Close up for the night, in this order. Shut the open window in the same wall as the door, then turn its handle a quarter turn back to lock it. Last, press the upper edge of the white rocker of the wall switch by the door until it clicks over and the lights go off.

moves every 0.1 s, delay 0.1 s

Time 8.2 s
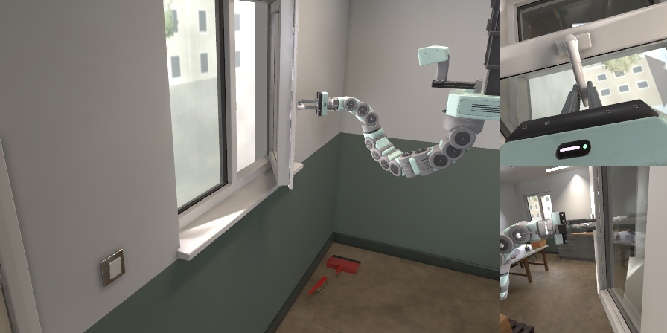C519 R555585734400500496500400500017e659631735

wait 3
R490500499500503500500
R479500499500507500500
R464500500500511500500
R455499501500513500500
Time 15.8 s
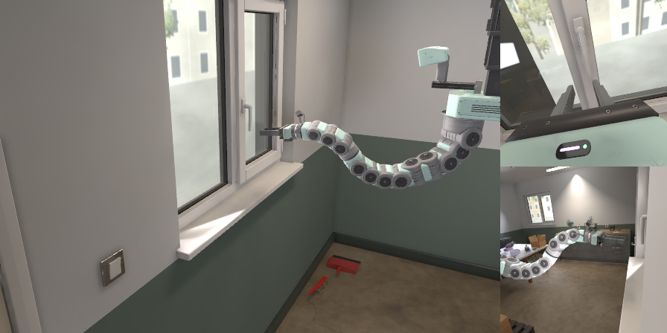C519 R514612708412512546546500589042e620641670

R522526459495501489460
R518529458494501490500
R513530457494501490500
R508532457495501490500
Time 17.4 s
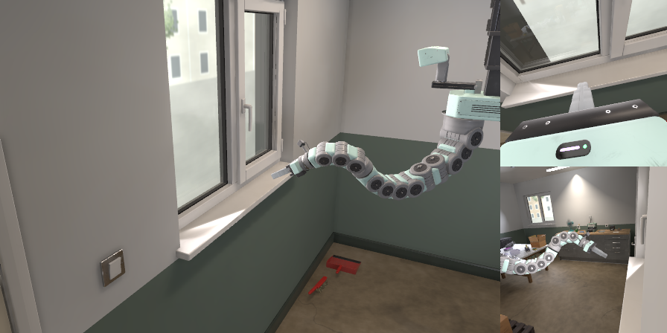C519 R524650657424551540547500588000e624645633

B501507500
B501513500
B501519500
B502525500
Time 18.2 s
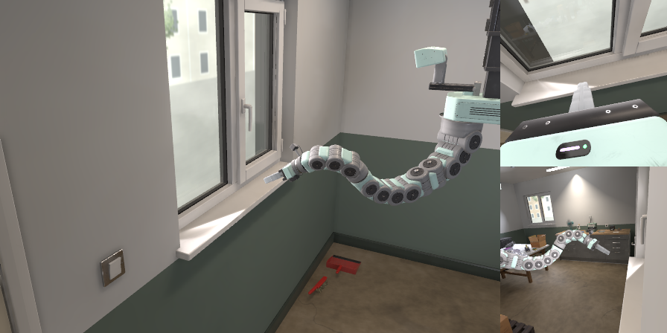C519 R516650644424551540547500588000e615645620

B504550500
B505554499
B505558499
B505561499
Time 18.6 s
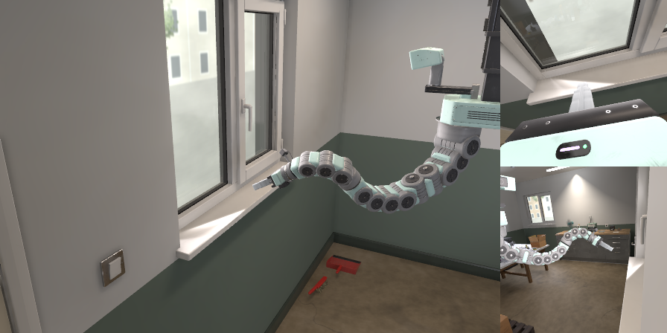C519 R504650626424551541547500588000e603645602

B505564499
B505566499
B505568499
B505570499
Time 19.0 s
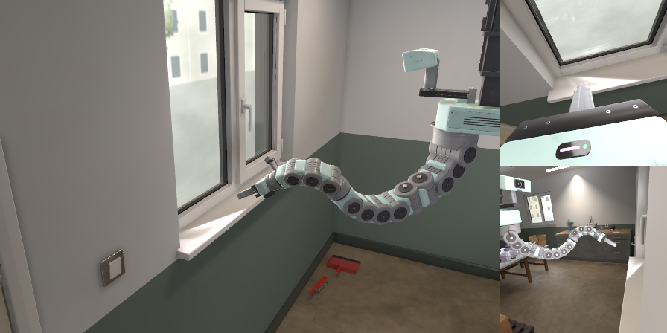C519 R486650599424551541547500588000e588645578

B506571499
B506571500
B506571500
B505571499
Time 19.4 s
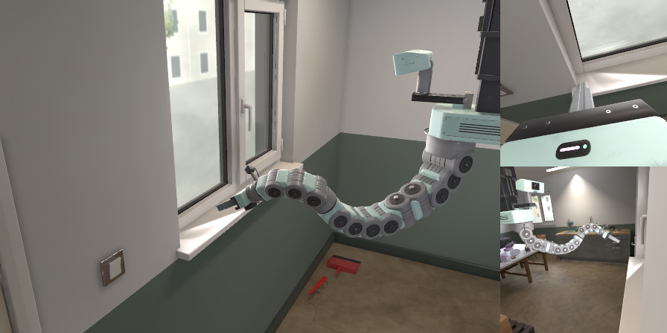C519 R471650576424551541548500588000e570645552

B505569499
B506567499
B506566499
B505563499
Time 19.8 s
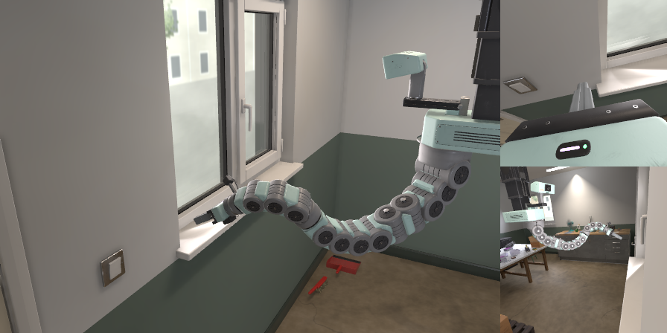C519 R454650551425551541548500588000e553645526

B504560499
R501500501 B504556499
B504553500
B504549500
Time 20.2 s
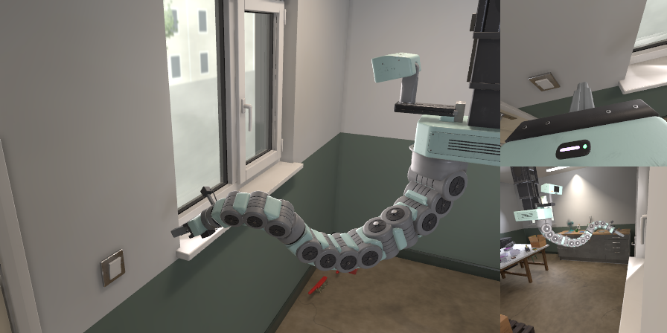C519 R438650526425551541548500588000e539645503

B504544499
B503538499
B503533500
B502528500
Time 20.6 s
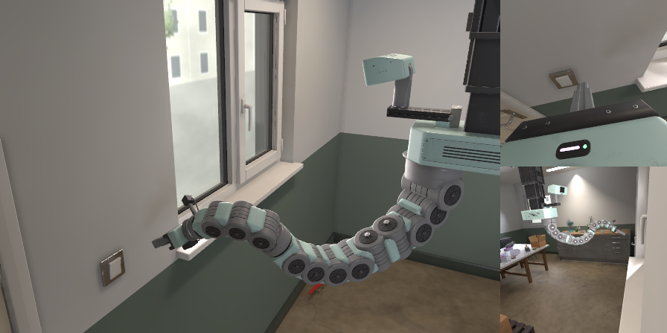C519 R428650512425551542548500588000e527645487

B502523500
B501517500
B501510500
B500504499
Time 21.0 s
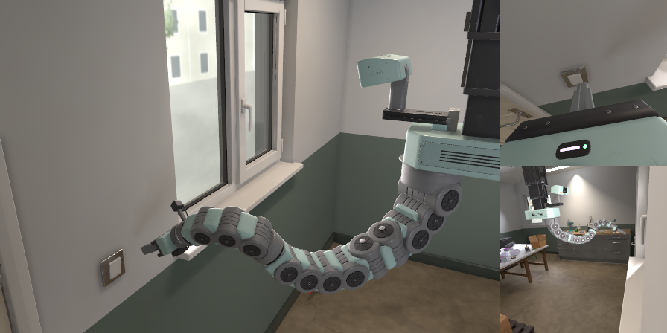C519 R422650503425551541548500588000e522645478

hold
hold
hold
hold
R493507499
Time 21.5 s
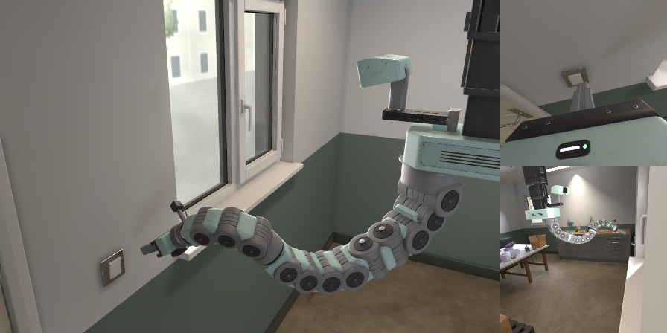C519 R422650503425551542548500588000e521645477

R485515499
R479521499500499500500
R475524500
R472525501
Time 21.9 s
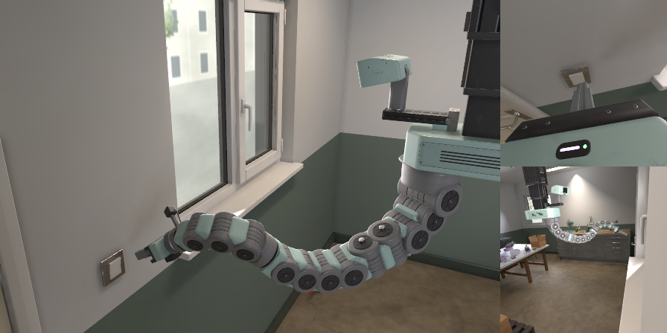C519 R416656503425552542548500588000e519646477

R471522502
R475515503499498501500
R480510505
R484504506
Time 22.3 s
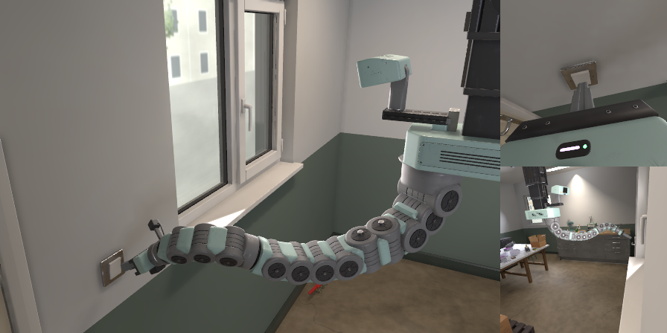C519 R405665504425552541548499588000e513642478

R486500505
R490500506
R491498504
R495500503
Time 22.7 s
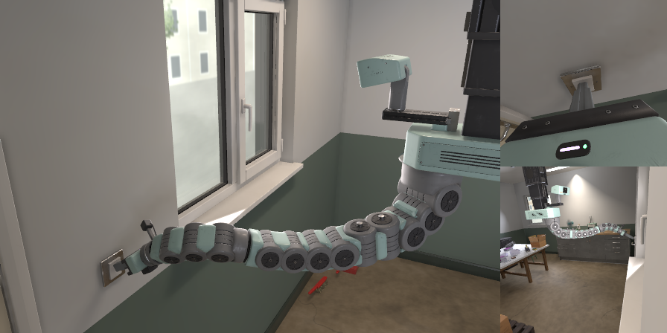C519 R399666507424551541547500588000e510635479

R497500502500499500500
R505500498
R516500492500500500540
R531499484500500499540e521529490
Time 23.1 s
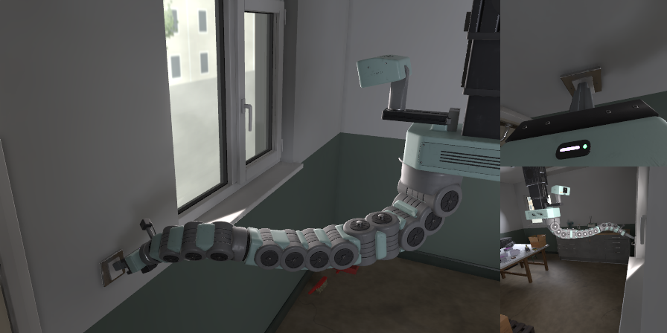C519 R399666507424551540547500588000e510636480

R539492479500500500540e527527488
R541485477501500501540e526521488
R538483479501501500540
R530484483501501500540
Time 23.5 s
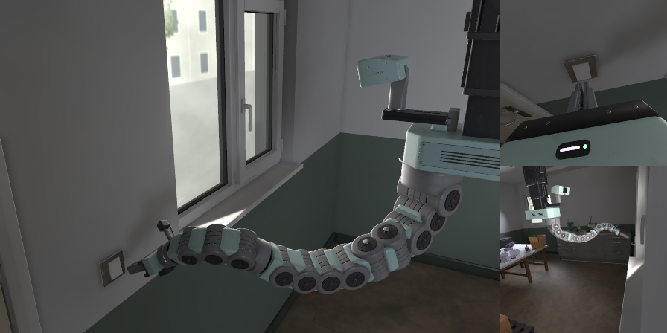C519 R415663499424552539546500589010e520648477

R521486488500501500540
R511493493500501499540
R503497497500500500533
hold
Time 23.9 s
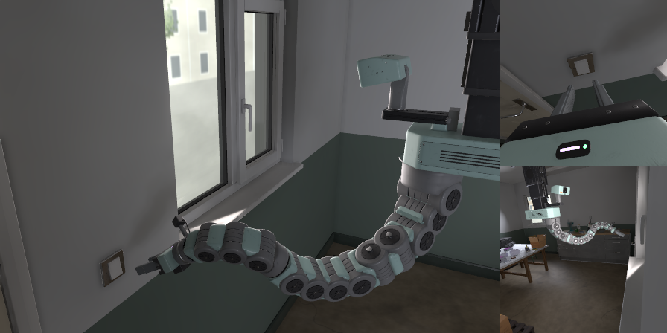C519 R424657493424551539546501589046e525650474

hold
hold
hold
hold
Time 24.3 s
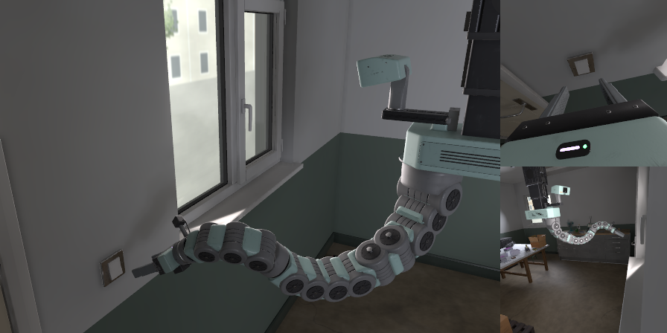C519 R424657493424551539546500589070e525650474

hold
hold
hold
hold
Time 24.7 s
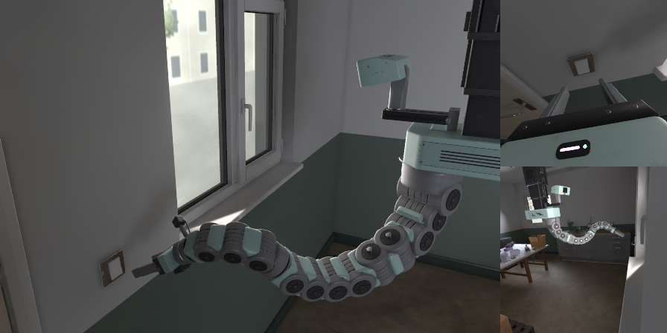C519 R424658493424551539546500589070e525650474

hold
hold
hold
hold
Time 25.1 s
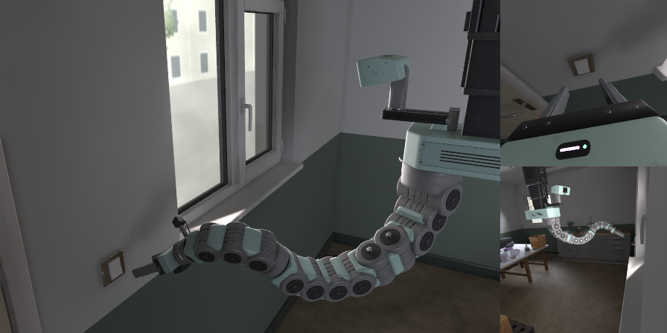C519 R424658493424551539546500589070e525650474

done
